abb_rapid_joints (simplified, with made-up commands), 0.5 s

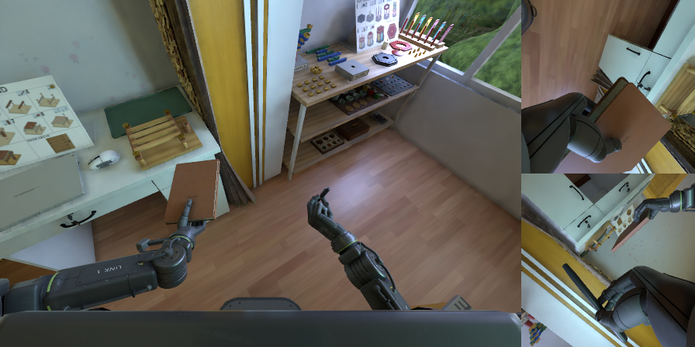R joints -31 25 -11 119 -31 11 -44, 407 -172 924, 99 -15 1, 15 99 0, 5, tips 14 29 105, 21 48 107, 5 46 106, -9 36 47, -19 35 43. L joints 15 57 -75 126 -35 -67 -85, 408 208 895, 99 0 12, -12 0 99, 10, tips 13 -26 104, 18 -49 105, 3 -48 105, -10 -46 102, -23 -44 91. Torso joints 794. Base. Head 0 54. Camera 122 -1 1455, 58 0 -81, 0 -100 0
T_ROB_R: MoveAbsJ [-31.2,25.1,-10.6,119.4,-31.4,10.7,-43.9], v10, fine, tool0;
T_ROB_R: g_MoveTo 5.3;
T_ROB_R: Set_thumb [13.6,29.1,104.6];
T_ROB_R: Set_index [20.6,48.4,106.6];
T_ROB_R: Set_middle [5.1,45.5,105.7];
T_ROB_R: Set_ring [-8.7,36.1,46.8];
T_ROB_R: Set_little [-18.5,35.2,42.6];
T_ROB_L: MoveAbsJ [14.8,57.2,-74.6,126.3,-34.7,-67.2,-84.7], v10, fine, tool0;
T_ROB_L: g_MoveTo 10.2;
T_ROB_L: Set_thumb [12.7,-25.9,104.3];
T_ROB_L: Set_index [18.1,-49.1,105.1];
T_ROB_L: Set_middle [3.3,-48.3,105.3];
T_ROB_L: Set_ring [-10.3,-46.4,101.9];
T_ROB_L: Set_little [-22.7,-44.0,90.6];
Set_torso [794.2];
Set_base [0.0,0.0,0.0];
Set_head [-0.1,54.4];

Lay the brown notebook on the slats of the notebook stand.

T_ROB_R: MoveAbsJ [-31.3,25.1,-10.6,119.5,-31.4,10.7,-43.9], v500, fine, tool0;
T_ROB_R: g_MoveTo 0.0;
T_ROB_R: Set_thumb [14.6,42.2,99.8];
T_ROB_R: Set_index [19.2,41.7,104.5];
T_ROB_R: Set_middle [5.2,38.8,102.0];
T_ROB_R: Set_ring [-8.8,36.3,46.5];
T_ROB_R: Set_little [-18.2,35.3,42.7];
T_ROB_L: MoveAbsJ [14.7,57.3,-74.6,126.3,-35.2,-67.2,-84.5], v300, fine, tool0;
T_ROB_L: g_MoveTo 0.0;
T_ROB_L: Set_thumb [14.0,-58.0,88.3];
T_ROB_L: Set_index [16.2,-29.5,95.7];
T_ROB_L: Set_middle [3.5,-41.9,102.6];
T_ROB_L: Set_ring [-9.4,-41.5,100.3];
T_ROB_L: Set_little [-22.3,-43.0,90.2];
Set_base [138.8,13.6,13.4];
Set_head [-0.2,54.4];
